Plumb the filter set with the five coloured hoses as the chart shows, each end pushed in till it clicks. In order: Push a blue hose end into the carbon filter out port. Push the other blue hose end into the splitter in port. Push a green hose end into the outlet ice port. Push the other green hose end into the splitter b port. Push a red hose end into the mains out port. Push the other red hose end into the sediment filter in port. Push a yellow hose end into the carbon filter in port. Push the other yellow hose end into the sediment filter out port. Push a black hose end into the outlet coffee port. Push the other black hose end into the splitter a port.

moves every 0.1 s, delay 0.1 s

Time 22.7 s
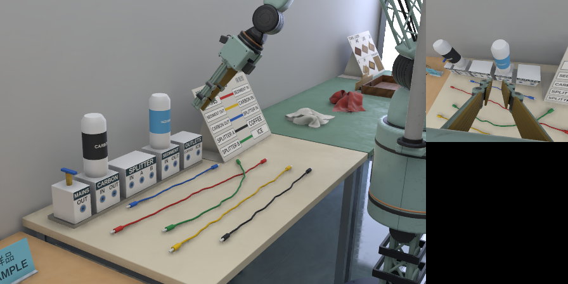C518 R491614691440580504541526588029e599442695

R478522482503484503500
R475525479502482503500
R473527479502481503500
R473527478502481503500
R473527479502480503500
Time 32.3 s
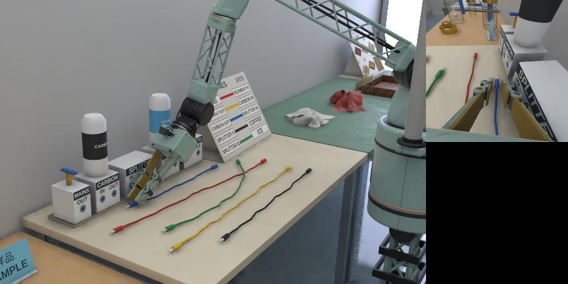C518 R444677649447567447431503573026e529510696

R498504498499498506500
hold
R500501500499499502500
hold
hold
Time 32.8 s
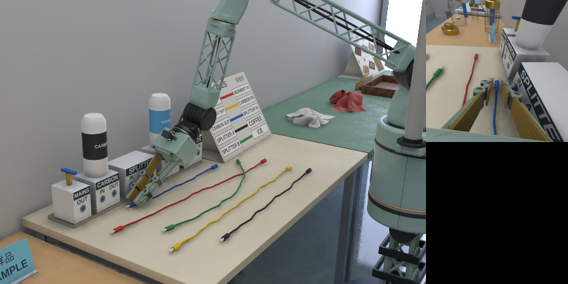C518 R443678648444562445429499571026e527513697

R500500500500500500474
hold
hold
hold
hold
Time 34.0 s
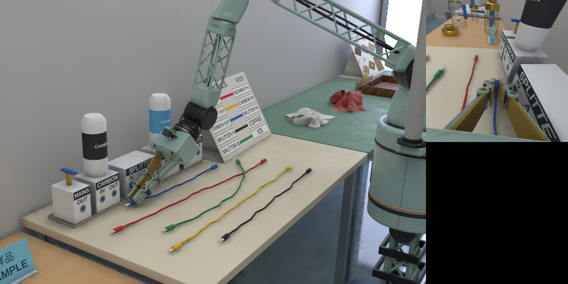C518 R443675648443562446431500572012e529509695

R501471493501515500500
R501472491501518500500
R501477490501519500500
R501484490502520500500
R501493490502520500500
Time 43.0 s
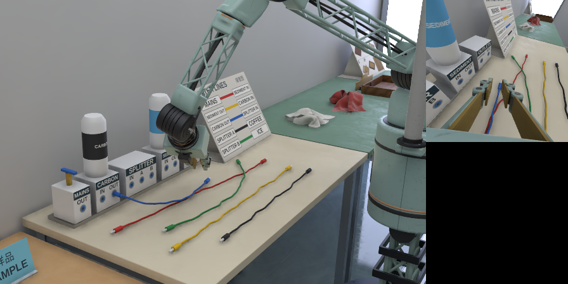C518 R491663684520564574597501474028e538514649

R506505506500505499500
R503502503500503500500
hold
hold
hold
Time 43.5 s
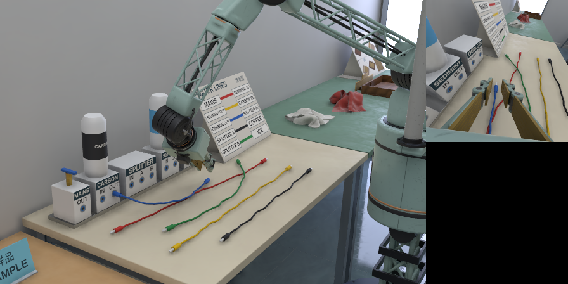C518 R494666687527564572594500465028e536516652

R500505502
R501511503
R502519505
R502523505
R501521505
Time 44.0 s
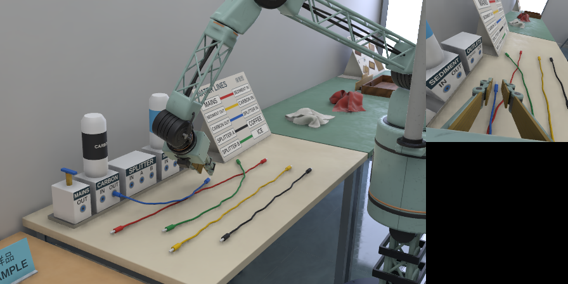C518 R495672689527564572593500464028e533521652

R501517503
R501510502
R500505500
hold
R500501500499500500500
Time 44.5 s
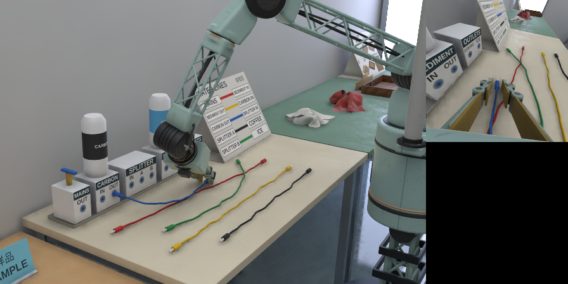C518 R495678690527564572594500465028e531525652

hold
R500500500500500500471
hold
hold
hold
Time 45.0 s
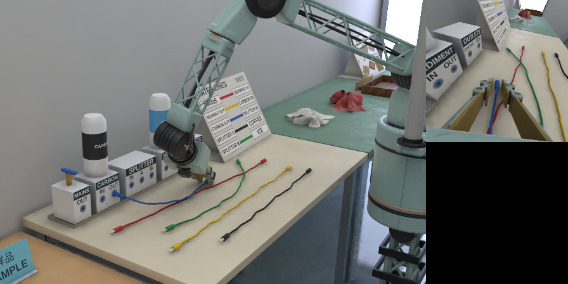C518 R495678690527564572594500465023e531525652

hold
hold
hold
hold
R500494500500499500500
R499488499500498500500
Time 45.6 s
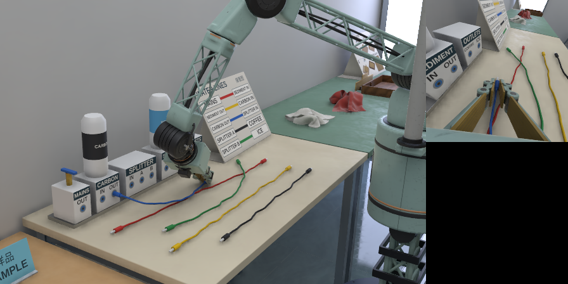C518 R495678690527564572594500465012e531525652

R497479496499494500500
R494474492500490500500
R489470486500486500500
R484471482501483500500
R482477479501482500500
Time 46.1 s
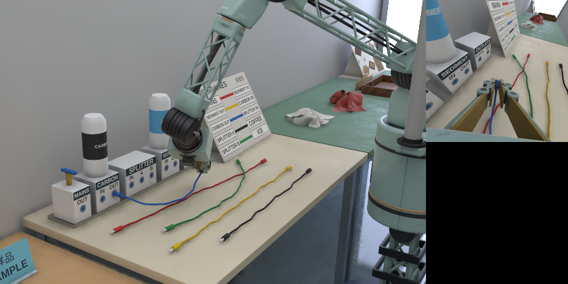C518 R490664685512565575599500485012e540511647

R482485478501482500500
R480493477501482500500
R480497477501481501500
R480500478500481501500
R481500478499481501500
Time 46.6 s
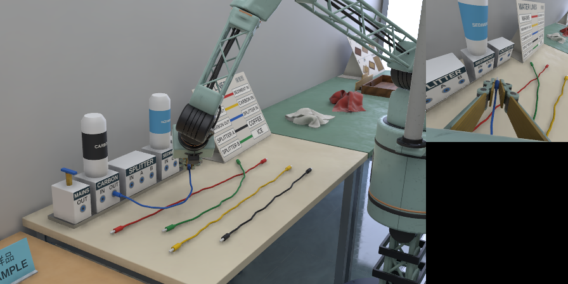C518 R480660673487564576598499518012e547507639

R480501477499481501500
R480500477499481501500
R480500478499481501500
R480500479499481501500
R480501479499481501500
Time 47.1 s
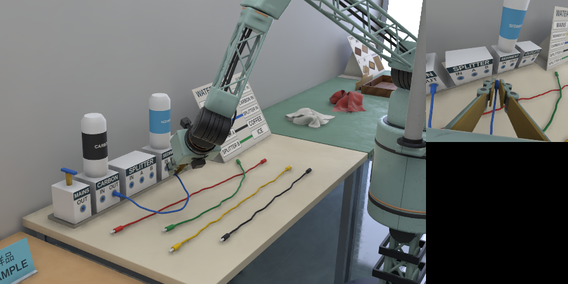C518 R469660661462564567587499550012e552504634

R478502480499481500500
R475507483499481500500
R472511486499481501500
R472513490499482501500
R474513493498484501500
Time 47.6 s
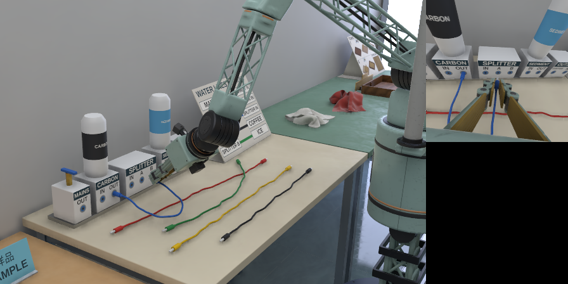C518 R457663652444564554568498573012e551504634

R479511497498487501500
R485507499499491501500
R492503499499494500500
R496502500499497500500
R498501501
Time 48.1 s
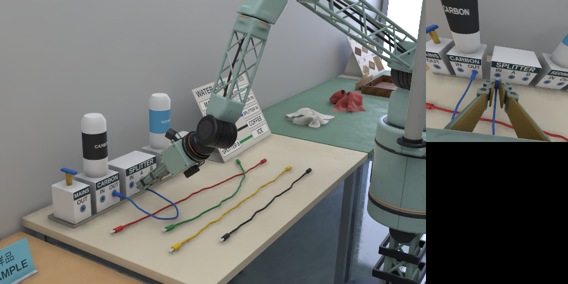C518 R449667650436564543555499584012e548507638

hold
hold
hold
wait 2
R498500501500499501500
R496500503501498501500
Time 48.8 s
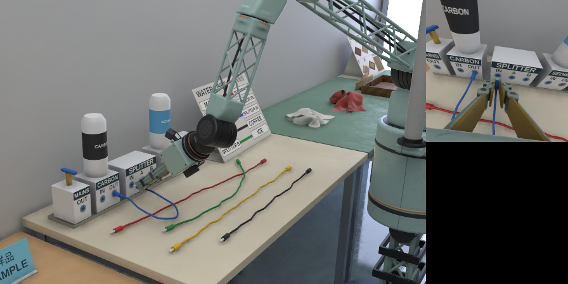C518 R448668651435564542554500584012e547507639

R495500504
R495500503
R495500503
R495500503
R495500503
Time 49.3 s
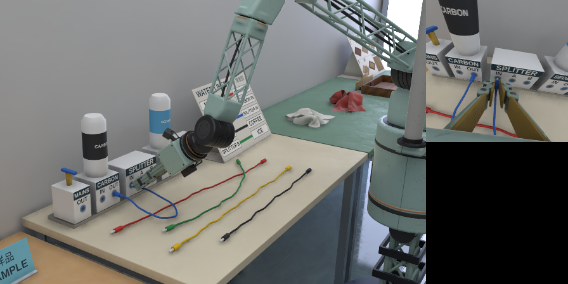C518 R446668652435563541553499585012e546507640

R494500504
R493500504
R493500504
R492500505
R491500505
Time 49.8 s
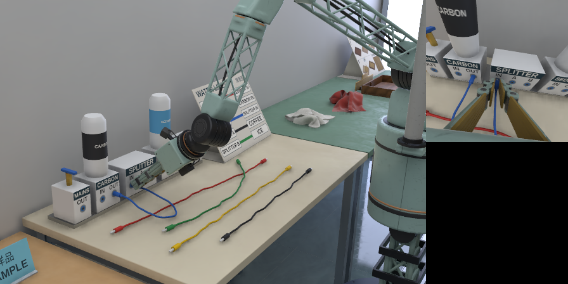C518 R444668653435564542553499585012e545507642

R490500506
R490500506
R494499504
R495500502
R497500501
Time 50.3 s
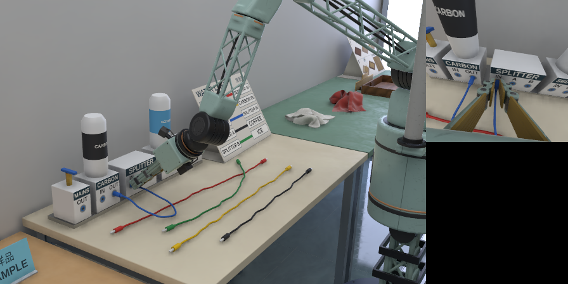C518 R443668654435564541553500585012e545507643

R499500500
R501500500
R502500499
hold
hold
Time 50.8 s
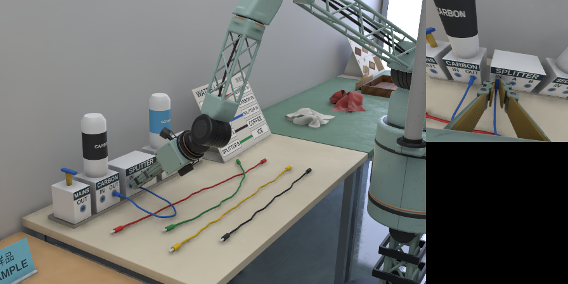C518 R444668654434563542553500585012e545508642

R501499500500500500516
R500499501
hold
hold
R504495497
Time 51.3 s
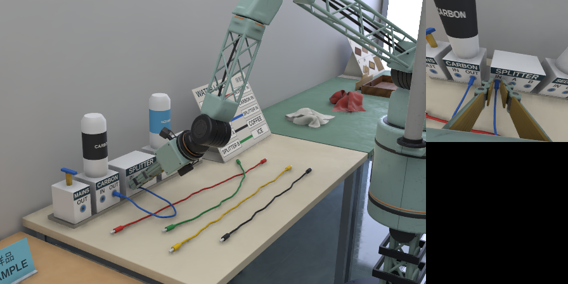C518 R444667654434563541553500585028e545508642

R509490495500501500500
R518483495500503500500
R525480498500505500500
R531481508500508500500
R535486520500511499500
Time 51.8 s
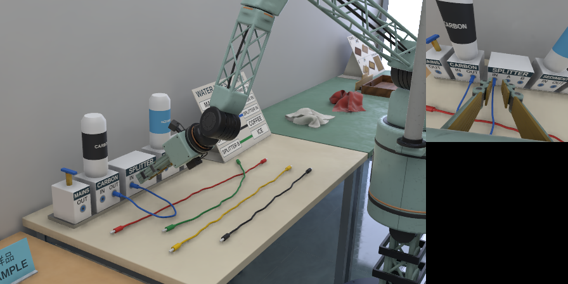C518 R452660653436563544557501582028e550501640

R536494531500512499500
R536498537501512499500
R534500540501512499500
R535500542501513499500
R536500541501513499500
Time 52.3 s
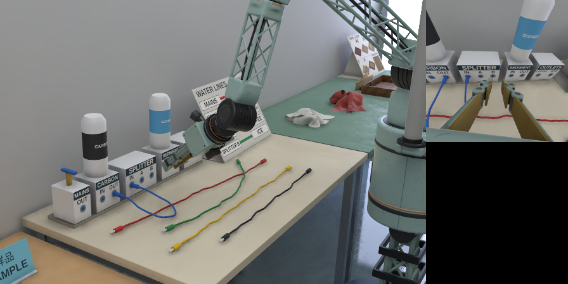C518 R473657672446563555573502569028e554493644

R535501540501513498500
R536500541501513498500
R536500542501513498500
R536500541501513499500
R535501540501513499500
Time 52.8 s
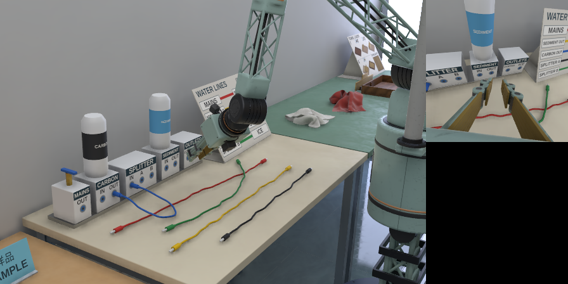C518 R490657692457564564584501555028e554489650

R535501541501513499500
R535500541501512498500
R535501541501512498500
R535503541501513499500
R535508540501513499500
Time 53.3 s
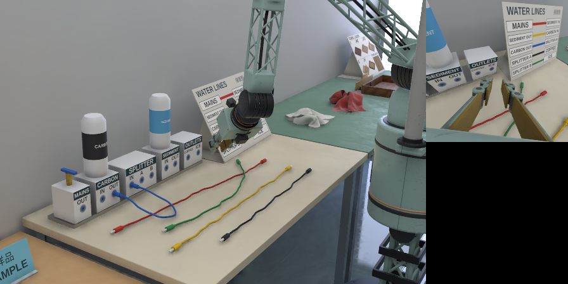C518 R509658713471565571593501537028e552487659

R534512538501512499500
R529515534501511499500
R525515529501510499500
R519512522501508499500
R513508515501506499500
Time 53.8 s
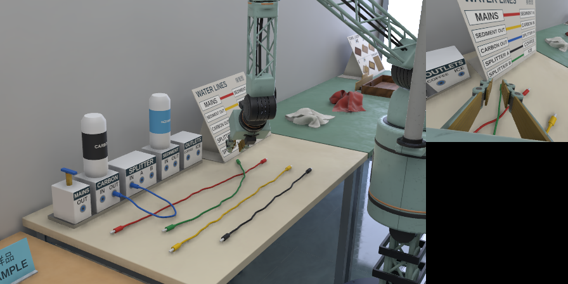C518 R525665732485564575598501518028e544493670

R507505508500504499500
R504503504
hold
hold
hold
R500504501
